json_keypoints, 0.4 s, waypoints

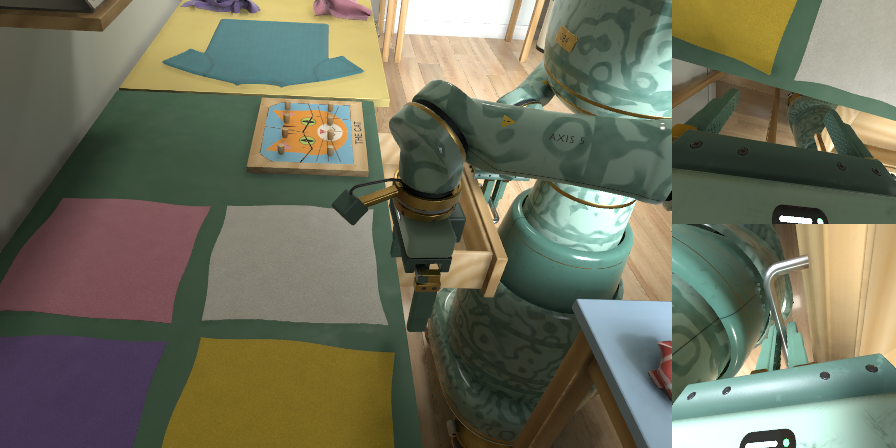R 169 -36 681, 1 0 -100, 100 -5 1, 10. L 438 351 863, -1 0 -100, 0 -100 0, 110. Base. Camera 577 760 1307, -9 -76 -65, -100 7 5
{"right": {"points": [168.4, -36.6, 801.0, 154.6, -35.6, 680.9, 184.4, -37.3, 681.2]}, "left": {"points": [438.5, 350.6, 983.4, 437.7, 286.1, 863.1, 437.9, 416.1, 863.7]}, "base": [0.0, 0.0, 0.000]}

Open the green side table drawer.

{"right": {"points": [168.6, -36.4, 800.7, 144.8, -35.0, 680.5, 194.6, -37.7, 681.0]}, "left": {"points": [438.5, 350.3, 983.6, 437.6, 285.9, 863.2, 437.9, 415.9, 863.9]}, "base": [-0.2, 0.0, 0.000]}
